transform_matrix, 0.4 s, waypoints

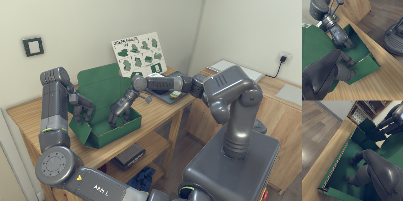R 559 -44 878, 4 1 -100, 16 99 1, 42, tips 15 19 124, 23 75 125, 6 75 125, -10 41 67, -21 39 60. L 594 132 972, 3 20 -98, 12 97 20, 0, tips 15 -39 124, 24 -52 126, 7 -52 125, -10 -41 57, -22 -40 52. Base. Camera 10 451 1531, 50 -66 -56, -75 -65 9
right matrix: -0.986 0.165 0.035 0.559 0.165 0.986 0.007 -0.044 -0.033 0.013 -0.999 0.878; gripper: 0.042; thumb: 0.015 0.019 0.124; index: 0.023 0.075 0.125; middle: 0.006 0.075 0.125; ring: -0.010 0.041 0.067; little: -0.021 0.039 0.060
left matrix: -0.992 0.124 0.028 0.594 0.127 0.972 0.196 0.132 -0.002 0.198 -0.980 0.972; gripper: 0.000; thumb: 0.015 -0.039 0.124; index: 0.024 -0.052 0.126; middle: 0.007 -0.052 0.125; ring: -0.010 -0.041 0.057; little: -0.022 -0.040 0.052
base: 0.000 0.000 0.000

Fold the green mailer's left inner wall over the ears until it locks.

right matrix: -0.986 0.163 0.032 0.558 0.164 0.986 0.018 -0.044 -0.029 0.023 -0.999 0.869; gripper: 0.041; thumb: 0.016 0.019 0.125; middle: 0.006 0.076 0.125; ring: -0.010 0.041 0.066
left matrix: -0.992 0.123 0.041 0.588 0.130 0.945 0.299 0.080 -0.002 0.302 -0.953 0.979; thumb: 0.017 -0.057 0.116; index: 0.021 -0.041 0.121; middle: 0.006 -0.043 0.120; ring: -0.011 -0.042 0.056; little: -0.021 -0.040 0.052
